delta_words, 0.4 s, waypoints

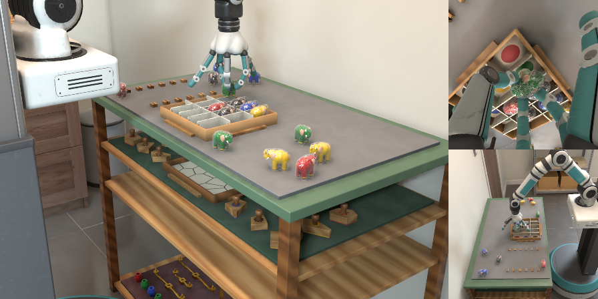R 12 430 1536, 0 100 0, 50 0 -87, 31, tips 0 -24 147, 103 -34 136, 14 19 148, -14 18 147, -103 -33 138. Base. Camera 522, 0 38 92, 100 0 0

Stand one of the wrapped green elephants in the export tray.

R left 2 down 30 near 2 cw 3 close 15t500503498i500500500m498497498r501498500l496498496 B500500500
